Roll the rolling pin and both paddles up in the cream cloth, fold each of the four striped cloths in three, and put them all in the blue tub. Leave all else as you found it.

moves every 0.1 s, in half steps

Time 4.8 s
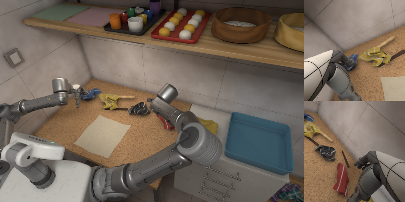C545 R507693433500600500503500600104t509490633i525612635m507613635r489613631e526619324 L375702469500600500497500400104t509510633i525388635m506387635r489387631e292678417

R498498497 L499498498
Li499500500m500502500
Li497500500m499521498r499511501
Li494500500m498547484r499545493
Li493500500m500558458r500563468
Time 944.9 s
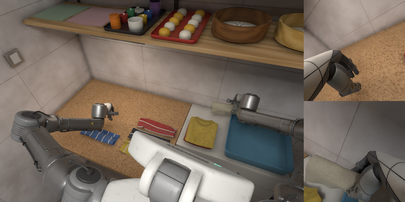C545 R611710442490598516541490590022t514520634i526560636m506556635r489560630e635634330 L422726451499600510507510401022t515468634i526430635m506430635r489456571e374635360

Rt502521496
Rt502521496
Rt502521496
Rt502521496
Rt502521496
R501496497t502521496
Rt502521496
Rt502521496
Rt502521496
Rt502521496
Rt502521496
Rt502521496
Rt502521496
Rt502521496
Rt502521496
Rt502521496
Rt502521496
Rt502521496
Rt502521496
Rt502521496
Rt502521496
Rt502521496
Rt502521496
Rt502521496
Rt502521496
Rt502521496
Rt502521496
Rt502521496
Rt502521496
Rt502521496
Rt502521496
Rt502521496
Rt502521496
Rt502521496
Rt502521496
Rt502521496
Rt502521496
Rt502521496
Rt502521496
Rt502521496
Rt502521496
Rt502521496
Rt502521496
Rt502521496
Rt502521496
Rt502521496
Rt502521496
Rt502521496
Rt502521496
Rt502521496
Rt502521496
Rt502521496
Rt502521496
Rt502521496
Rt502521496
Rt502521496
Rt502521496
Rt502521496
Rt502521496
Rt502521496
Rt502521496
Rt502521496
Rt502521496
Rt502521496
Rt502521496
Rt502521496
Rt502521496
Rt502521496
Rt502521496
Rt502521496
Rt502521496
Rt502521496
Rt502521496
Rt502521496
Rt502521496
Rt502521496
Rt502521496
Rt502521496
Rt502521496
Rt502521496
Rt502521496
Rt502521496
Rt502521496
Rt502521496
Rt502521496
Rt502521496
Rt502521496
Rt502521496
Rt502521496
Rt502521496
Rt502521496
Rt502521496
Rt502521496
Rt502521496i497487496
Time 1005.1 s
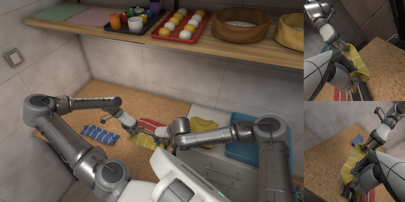C545 R502722394506599509409502542001t517542633i526560636m507558635r489546561e597641346 L459722414506599509409502542000t518456633i525440635m507439634r489454561e385624370

R534490508504500495500t501513495m499491496 L541488507508500498500t501487495
R537490509504500495500t501513495 L542490506505500497500t501487495e519496521
R543490510504500495500t501513495 L545490507505500497500t501487495i499508497
R545492511504500495500t501513495i497490497 L549490509508500498500t501487495
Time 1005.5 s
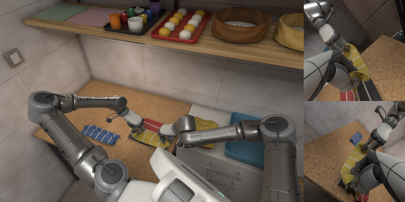C545 R510721397509599511409504542001t517541633i526559635m506558635r489546561e601638344 L468721416507599513409501543000t518456633i525440635m507440634r489454561e388624373

R549492509504500495500t501513495 L551492508506500499500t501487495
R552492510504500495500t501513495 L553492509505500497500t501487495
R556492510504500495500t501514495 L558492509505500497500t501487495
R559494510504500495500t501514495 L560492509508500498500t501487495
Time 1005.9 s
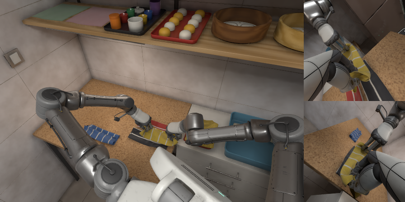C545 R521720400512598514409505542001t517541633i525559636m506557635r489546561e607635341 L480719419509598516409501543000t518456633i525440635m507440634r489454561e393624379

R563494510504500495500t501514495 L563494510t501487495
R565494509504502495500t501514495 L565494509505498497500t501487495e547496538
R569496509504502495500t501514495 L568494510507500496500t501487495
R573496511504500495500t501514495e528480477 L570494511507500496500t501487495
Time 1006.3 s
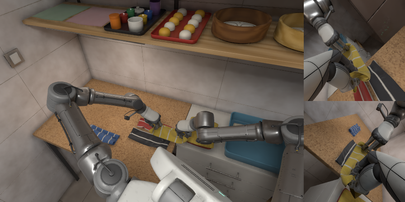C545 R535719402516597517410507543001t517541633i525559636m506557635r489546561e613632336 L493719421510597520409501542000t518456633i525440635m507440634r489454561e401623386

R578496511505500497500t501514495e529476474 L573496511506500499500t501487495
R578496511505500497500t501514495 L576494512506500499500t501487495
R582496511504500495500t501514495 L579494510507500496500t501487495
R585496512504500495500t501514495 L582496511507500496500t501487495
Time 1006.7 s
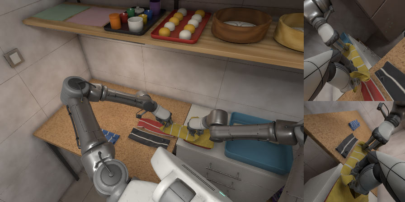C545 R552718406518596521410508543001t517541633i525559636m506557635r489546561e620628330 L509718425511596524409500542000t518456633i525440635m507440634r489454561e413622393

R588496512505502497500t501514495 L583496513505500497500t501487495
R589498511505502497500t501514495 L586496513505500497500t501487495e583492533
R587498511505500497500t501514495 L583496513505500497500t501487495e583490529
R579498510505500497500t501514495 L575496510506500499500t501487495e573496523
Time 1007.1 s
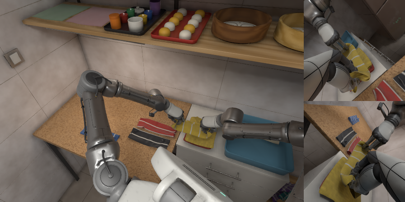C545 R570718409519595524410507543001t517541633i525559636m506557635r489546561e625624324 L527718428513596527409500542000t518456633i525440635m507440634r489454561e429621400

R564496507t501514495 L560498508t501487495e558504518
R545498502t501514495 L544498505503500498500t501487495e545508514
R523498501501500497500t501514495 L522498502t501487495
R508498498t501514495 L505498497t501487495
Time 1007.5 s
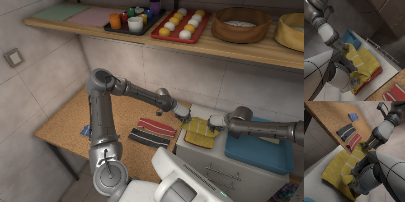C545 R578718410520595525410508544001t517541633i525559636m506557635r489546561e628623322 L535718430513595528409500542000t518456633i525440635m507440634r489454561e437620402

Rt501514495 Lt501487495
Rt501514495 Lt501487495
Rt501514495 L501498497t501487495
Rt501514495 Lt501487495
Rt501514495 Lt501487495
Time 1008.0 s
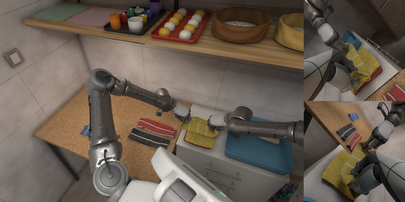C545 R578718410521595525410508544001t517541633i525559636m506557635r489546561e627623322 L534718430513595528409500542000t518456633i525440635m507440634r489454561e438620402

R499500498t501514495 L499498498t501487495
R496500500t501514495 L500498500502498499500t501487495
R495500503t501514495 L502500503t501487495
R496498505502502499500t501514495 L505500504t501487495
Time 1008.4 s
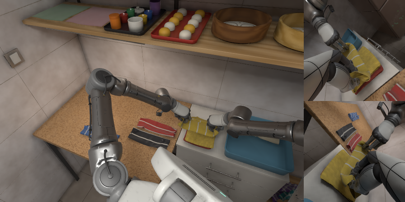C545 R577718411521595525410508544001t517541633i525559636m506557635r489546561e627623322 L535718431514595529409500542000t518456633i525440635m507440634r489454561e438620402

R497498506503502501500t501514495 L505500504t501487495
R495498507503500501500t501515495 L503498505t501487495
R496500505t501515495 L502498503t501487495
R497500502t501515495 Lt501487495
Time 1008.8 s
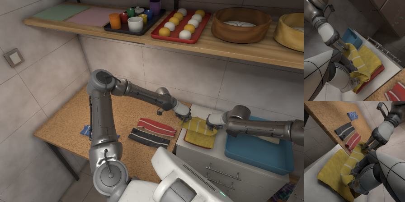C545 R577718413521594526411507544001t517541633i525559636m506557635r489546561e626624323 L535718432514595529409500542000t518456633i525440635m507440634r489454561e438622402

Rt501515495 Lt501487495
Rt501515495 Lt501487495
Rt501515495i498490496 Lt501487495
Rt501515495 L501498497t501487495
Rt501515495 Lt501487495
R498498497t501515495e521546493 Lt501487495
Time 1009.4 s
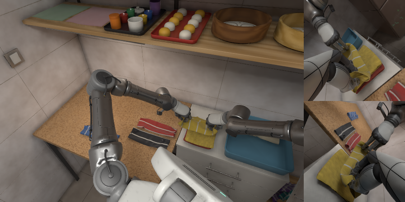C545 R577718413521594526411507544001t517541633i526559636m506557635r489546561e626624324 L535718432514595529409500542000t518456633i525440635m507440634r489454561e438622403

Rt501515495e539586483 Lt501487495
Rt501515495e541610479 Lt501487495
Rt501515495e532612480 Lt501487495
Rt501515495e520614482 Lt501487495e508502502
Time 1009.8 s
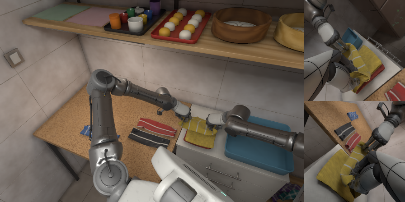C545 R577718413521594526411507544001t517541634i526559636m506557635r489546561e634643319 L535718432514595529409500542000t518456633i525440635m507440634r489454561e438622403

Rt501515495e508614486 Lt501487495
Rt501515495m500491496e498620488 Lt501487495
Rt501515495e487618489 Lt501487495
Rt501515495e475616493 Lt501487495
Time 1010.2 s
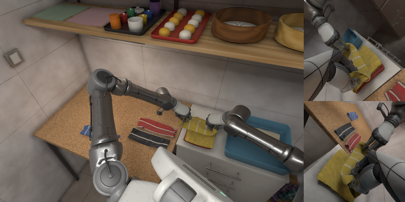C545 R577718413520594526410507544001t517541634i526559636m508557636r489546561e634667316 L535718432514595529409500542000t518456633i525440635m507440634r489454561e438621402

Rt501515494e463616496 Lt501487495
Rt501515494e450614501 Lt501487495
Rt501515494e437610503 Lt501487495
Rt501515495e426602507 Lt501487495
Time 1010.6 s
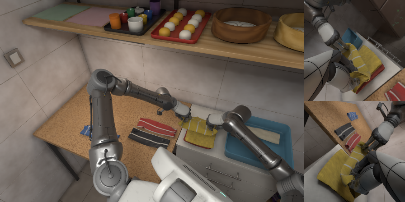C545 R577718413520594526410507544001t517541633i526558636m508557636r489546561e625690315 L535718432514595529409500542000t518456633i525440635m507440634r489454561e438621402

R497496499t501516495e415594512 Lt501487495
Rt501516495e403584516 Lt501487495
Rt501516495e396574520 Lt501487495
Rt501516494e389562524 Lt501487495
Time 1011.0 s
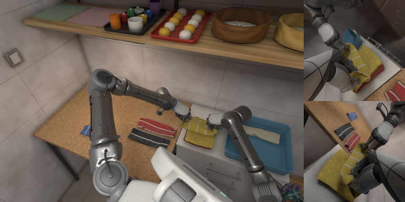C545 R577718413520595526410506544001t517541634i526559636m508557636r489546561e607708317 L535718432514595529409500542000t518456633i525440635m507440634r489454561e439621402

Rt501516494i498489496e386548526 Lt501487495
Rt501516494e398530523 Lt501487495
R496496500t501516494 Lt501487495
Rt501516494 Lt501487495
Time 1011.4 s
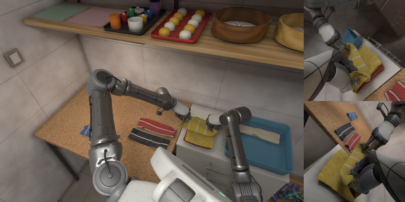C545 R577719413520595526411507544001t517541634i527558636m508557636r489546561e588716320 L535718432514595529409500542000t518456633i525440635m507440634r489454561e438621402

Rt501516494 Lt501487495
Rt501516494 Lt501487495
Rt501516494 Lt501487495
Rt501516494 Lt501487495
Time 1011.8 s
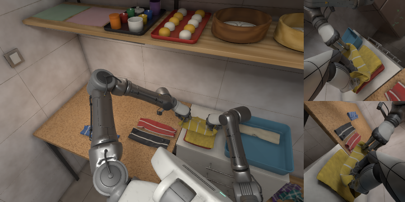C545 R577718413521594526411507544001t517541634i527558636m508557636r489546561e588716321 L535718432514595529409500542000t518456633i525440635m507440634r489454561e439621402

Rt501516494 Lt501487495
Rt501516494 Lt501487495
Rt501516494 Lt501487495
Rt501516494 Lt501487495
Rt501516494 Lt501487495
R502498496t501516494 L502498496t501487495
R512498498t501516494 L512498498t501487495
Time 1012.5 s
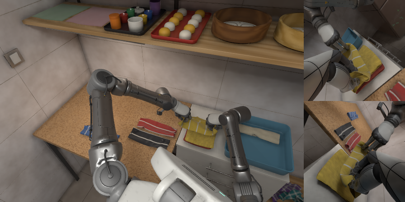C545 R577718413521594526411507544001t517541634i527558636m508557636r489546561e588716321 L536718433514595529409500542000t518456633i525440635m507440634r489454561e439622402

R523498501498500501500t501516494e526486501 L524498498t501487495
R535498501496500500500t501516494e544476500 L536498498t501487495
R545498502495500498500t501516494e557470500 L546498499503500501500t501487495
R552496503495502498500t501516494e561466498 L551498501t501487495
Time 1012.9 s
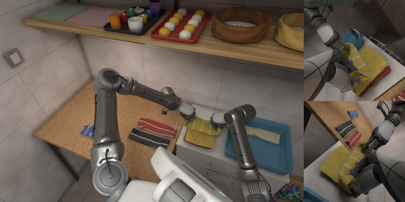C545 R583718414521595524411509544001t517541634i527558636m508557636r489546561e596712320 L542718433513595529409500542000t518456633i525440635m507440634r489454561e445622404

R556498501496502500500t501516494e561464498 L556498501t501487495
R556496501496500500500t501516494e555462496 L557496500t501487495
R556498501496500500500t501516494e543466499 L558498497t501487495
R557496500496500500500t501516494e530472504 L555498496t501487495
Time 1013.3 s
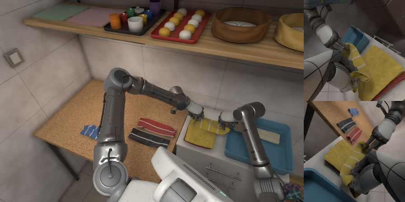C545 R596718415522596519411511544001t517540634i527558636m508557636r489546561e607705319 L555718434513595530409500542000t518456633i525440635m507440634r489454561e456622405

R556496498496502500500t501516494 L555498496t501487495
R555498496496502498500t501516494 L554498494t501487495
R554498494496500498500t501516494 L553498493t501487495
R553498493497500499500t501516494 L552498491t501487495
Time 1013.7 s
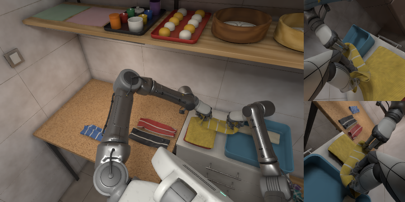C545 R606718414522596517411513544001t517540634i527558636m508557636r489546561e612701319 L565719433513595530409499542000t518456633i525440635m507440634r489454561e465625405

R552496491497500499500t501516494 L554498490t501487495
R551498489497500499500t501516494 L553498488t501487495
R550498488497500499500t501516494 L551498485t501487495
R551498485t501516494 L548498484t501487495e552512494
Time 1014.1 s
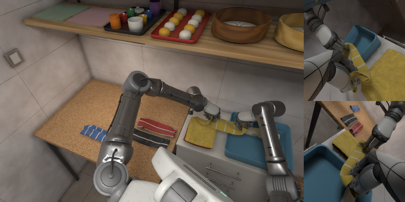C545 R619718412522596514411514544001t517540634i527558636m508557636r489546561e617698318 L578719431513595530409499542000t518456633i525440635m507440634r489454561e475627404

R548496484t501516494 L547498482t501487495
R549496481499500498500t501516494 L550498479t501487495
R550498479t501516494 L551500476t501487495
R552498475t501516494 L552500475t501487495
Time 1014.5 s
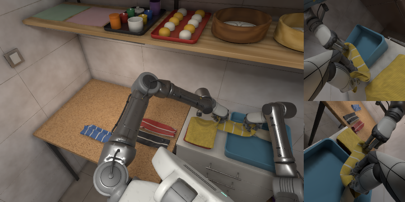C545 R628718409523596514411515544001t517540634i527558636m508557636r489546561e621695316 L587719428513595530409499542000t518456633i525440635m507440634r489454561e485628402

R556498473t501516494 L554500474t501487495e556516485
R558498472t501516494 L558500472t501487495e561516482
R559500471t501516494 L559500471t501487495
R559500471t501516494 L559500471t501487495
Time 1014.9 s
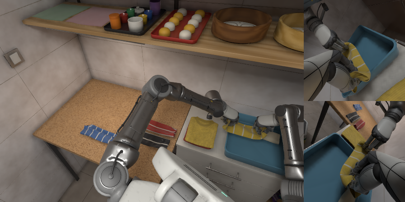C545 R640719404523596514411515544001t517540634i527558636m508557636r489546561e626693311 L599719423513595530409499542000t518456633i525440635m507440634r489454561e496629398

R558502472t501516494 L557500470t501487495
R554502474t501516494 L553502472t501487495
R551502476t501516494 L548502475t501487495
R543500478t501516494 L543504478t501487495e543528478
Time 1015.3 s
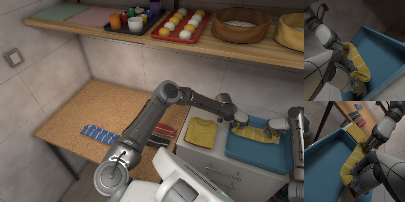C545 R654720398523596514411515544001t517540634i526558636m508557636r489546561e631691308 L613720417513595530409499542000t518456633i525440635m507440634r489454561e506633394

R535502480t501516494 L535504480t501487495
R526504485t501516494 L527504482t501487495
R521506488t501516494 L518506487t501487495
R512518493t501516494 L511520491t501487495
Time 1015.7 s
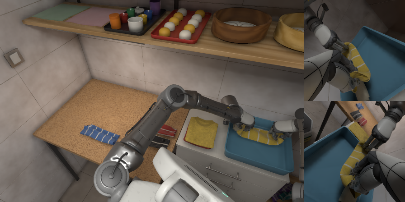C545 R659721396523596514411515544001t517540634i526558636m508557636r489546561e633689307 L618722415513595530409499541000t518456633i525440635m507440634r489454561e512636391

R508532493t501516494 L508534493t501487495
R504544495t501516494 L504544495t501487495
R502548496t501516494 L502546495t501487495
R500542496t501516495 L500540496t501487495e514542492
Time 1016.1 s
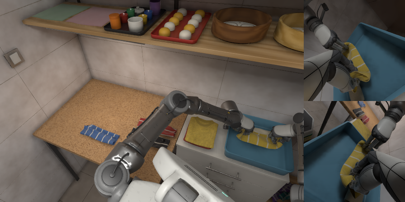C545 R661731395523596514411515544001t517540634i526558636m508557636r489546561e632692306 L620732414513595530409499541000t518456633i525440635m507440634r489454561e514644390

R498530497t501516495 L498530497t501487495e511532491
R496514498t501516494 L496514498t501487495
Rt501516494 Lt501487495
Rt501516494 Lt501487495
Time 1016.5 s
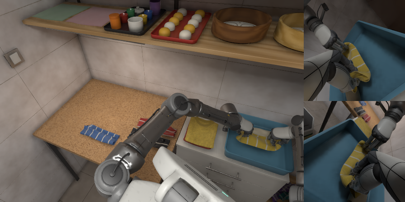C545 R661734395523596514411515544001t517540634i527558636m508557636r489546561e631693305 L620735414513594530409499542000t518456633i525440635m507440634r489454561e516647389

R497496499t501516494 Lt501487495
Rt501516494 Lt501487495
Rt501516494 Lt501487495
Rt501516494 Lt501487495
Rt501516494 Lt501487495
R495496498t501516494 L494496497t501487495
R493496499t501516494 L491498496t501487495
Rt501516494 Lt501487495
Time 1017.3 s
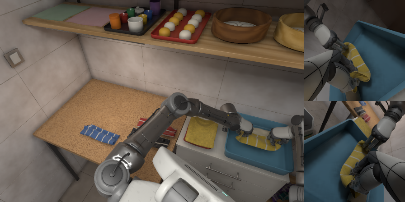C545 R661734395523596514412515544001t517540634i527558636m508557636r489546561e631693305 L620735414513594530409499542000t518456633i525440635m507440634r489454561e515646389

Rt501516494 Lt501487495
Rt501516494 L496496498t501487495
Rt501516494 Lt501487495
Rt501516494e490502515 Lt501487495
Rt501516494e477510524 Lt501487495
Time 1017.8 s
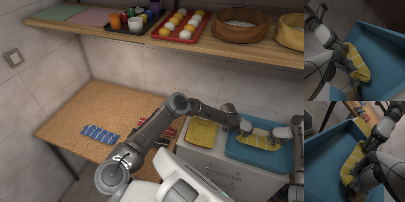C545 R661734395523596514412515544001t517540634i527558636m508557636r489546561e630694306 L620735414513594530409499542000t518456633i525440635m507440634r489454561e515646389

R495496498t501516494e467514535 Lt501487495
Rt501516494e462510538 Lt501487495
Rt501516494e463506540 Lt501487495
Rt501516494e472500532 Lt501487495
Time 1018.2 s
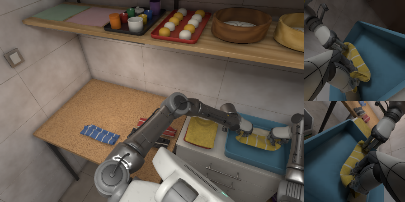C545 R661734395523596514411514544001t517540634i527558636m508557636r489546561e623697312 L620735414513594530409499542000t518456633i525440635m507440634r489454561e515646389

Rt501516494 Lt501487495
Rt501516494 Lt501487495
Rt501516494 Lt501487495
Rt501516494 Lt501487495
Rt501516494 Lt501487495
R497500499t501516494 L496498498t501487495
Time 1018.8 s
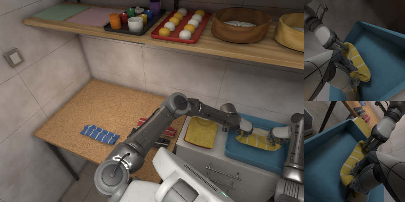C545 R661734395523596514411515544001t517540634i526558636m508557636r489546561e622698313 L620735414513594530409499542000t518456633i525440635m507440634r489454561e515646389

R499504498t501516494 L496502498t501487495
R501512497501500502500t501516494 L496510498498500501500t501487495
R502518495t501516494 L495514496t501487495
R502522495502500503500t501516494 L494518497496500500500t501487495
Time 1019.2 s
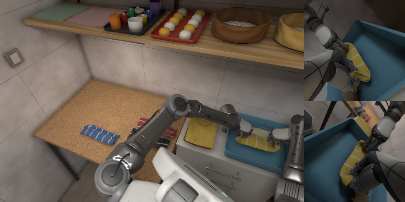C545 R662737395522597514411514544001t517540634i526558636m508557636r489546561e622698313 L620737414513595529409499542000t518456633i525440635m507440634r489454561e515649389

R502520496502500503500t501516494 L495518498t501487495
R502520496501500506500t501516494 L495520498t501487495
R502520496503498505500t501516494 L496518498498500501500t501487495
R503520494504498507500t501516494 L495520498496500500500t501487495
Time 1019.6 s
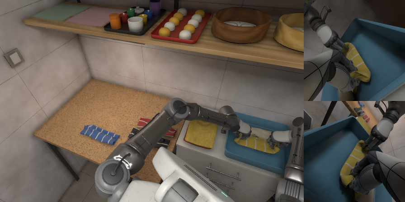C545 R662741394518597516411510544001t517540634i527558636m508557636r489546561e622697313 L619741414512595527409500542000t518456633i525440635m507440634r489454561e515654389

R503520494504498507500t501516494 L492522498t501487495
R502516495504498507500t501516494 L489518501497500499500t501487495
R500512496504498507500t501516494 L491510500t501487495
R500506496t501516494 L493504499499500498500t501487495
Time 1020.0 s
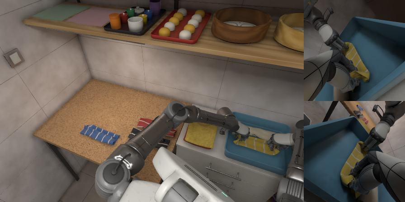C545 R663746394512598519410503543001t517540634i527558636m508557636r489546561e623696313 L619746414513596525409501542000t518456633i525439635m507439634r489454561e515659389

Rt501516494 Lt501487495
Rt501516494 Lt501487495
Rt501516494 Lt501487495
Rt501516494 Lt501487495
Rt501516494 Lt501487495
Rt501516494 Lt501487495
R498496497499500498500t501512496i498493497m499494497r500500501 L495496498501500502500t500491497i499505498m499504498r500500501
R498494497497500495500t499501499i499503499m499505499r500498505 L496494500503498505500t499503500i500497500m499496500r500502505
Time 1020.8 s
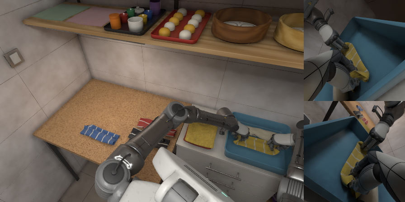C545 R663746394512597519410503543001t517540634i527558636m508557636r489546561e623695313 L619746414513596524409502542001t518456633i526439635m507439634r489454561e515660389

R497494495496502493500t498490501i500512500m499514500r500497508 L496494500504498507500t498513501i500490500m500489501r500500507
R497494495495502491500t498487501i499514500m499515500r500499506 L495494498506498506500t497516501i500488500m500488501r500502509
R496494498496502493500t498488501i499512500m500512500r500499506 L495492496506498506500r500501506
R495494498498500492500t499495500i499505500m500505500 L495492496507498508500i500496500m500497500e521486484
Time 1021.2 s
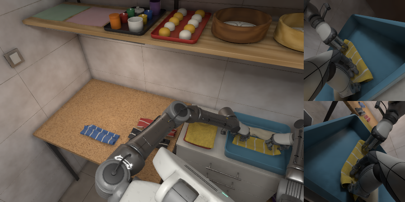C545 R664746393516597516410508544024t515531634i526571636m507571635r489544568e623697313 L618746415509596527409497541024t515469634i525429635m507428635r489456569e517657387

R496494498498500492500i500501500m500501500 L495492496505498509500t500501500
R498494497496502493500 L496494498504498507500
R498492497496502493500 L496494498504496507500
R496494498496502493500 L495494498504496507500
